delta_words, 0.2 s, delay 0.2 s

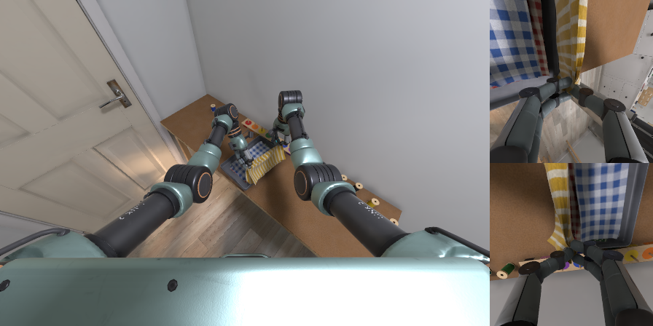R 162 600 517, 0 100 1, -67 0 74, 0, tips 0 -5 142, 12 7 145, -12 7 145. L 15 601 386, 37 79 -49, 53 -61 -59, 0, tips 0 6 142, 12 -7 145, -12 -6 144. Base. Head 0 56. Camera 732, 0 83 56, 100 0 0

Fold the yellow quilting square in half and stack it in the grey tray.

R left 10 down 10 away 9 tipaway 0t500515492i500486493m500486494 L left 10 down 10 away 9 tipaway 3 ccw 1 tipleft 2t500485492i500514493m500513494 B500500500
